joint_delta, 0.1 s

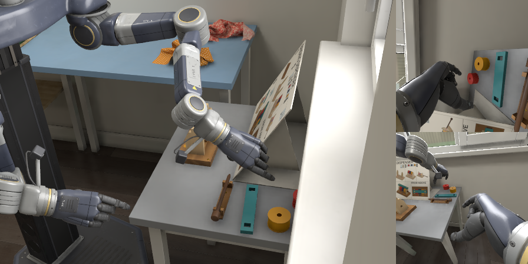R joints -4 2 35 119 59 -92 -8, 406 -161 134, 7 70 -71, 97 11 20, 53, tips 15 0 124, 15 93 125, 6 43 74, -10 41 66, -21 40 59. L joints 15 92 -109 73 42 -68 46, 656 122 129, 22 56 -80, -94 33 -3, 55, tips 15 1 124, 15 -94 125, 6 -44 74, -10 -41 65, -21 -39 60. Torso joints 480. Base. Camera 1034 -723 895, -45 69 -57, 86 51 -5

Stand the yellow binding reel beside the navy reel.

R495502506501500498501499t500500500i500500500m500500499r500500500l500500500 L425458467369473580445500t500500500i500500500m500500500r500500500l500500500 T499 B500500500
